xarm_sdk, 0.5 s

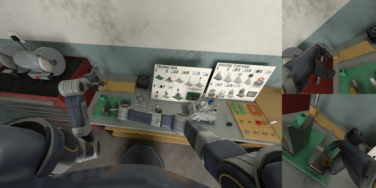R 415 186 43, 1 15 -99, 99 13 3, 72, tips 15 3 124, 24 90 126, 7 90 125, -10 41 66, -22 40 59. L 463 336 256, 22 7 -97, -94 -26 -23, 46, tips 15 -16 125, 23 -77 126, 7 -78 125, -10 -40 66, -22 -39 60. Base. Camera 104 10 729, 56 6 -82, 11 -99 0
right.set_servo_cartesian([415.2, 186.2, 42.8, 178.5, -8.6, 97.7])
right.set_gripper_position(635)
right.move_thumb(14.7, 3.2, 124.2)
right.move_index(24.1, 89.8, 125.6)
right.move_middle(6.7, 90.0, 125.1)
right.move_ring(-9.9, 40.6, 66.3)
right.move_little(-21.8, 39.8, 59.0)
left.set_servo_cartesian([462.8, 336.1, 256.4, -166.7, 0.5, -74.7])
left.set_gripper_position(409)
left.move_thumb(15.1, -16.3, 124.6)
left.move_index(23.4, -77.2, 125.6)
left.move_middle(6.5, -77.8, 125.4)
left.move_ring(-9.8, -40.0, 65.9)
left.move_little(-21.5, -38.7, 59.9)
base.move(0.0, 0.0, 0.0)

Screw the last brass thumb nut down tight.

right.set_servo_cartesian([426.7, 188.0, 42.2, 178.4, -8.9, 98.0])
right.set_gripper_position(640)
right.move_thumb(14.5, 2.9, 124.3)
right.move_index(24.1, 90.0, 125.6)
right.move_ring(-9.9, 40.6, 66.4)
right.move_little(-20.8, 38.8, 60.0)
left.set_servo_cartesian([462.9, 336.0, 256.4, -166.7, 0.6, -74.7])
left.set_gripper_position(411)
left.move_thumb(15.2, -16.1, 124.6)
left.move_index(23.4, -77.3, 125.6)
left.move_middle(6.8, -78.0, 125.3)
left.move_ring(-9.9, -40.0, 65.7)
left.move_little(-21.3, -38.6, 60.0)
base.move(0.1, 0.0, 0.0)
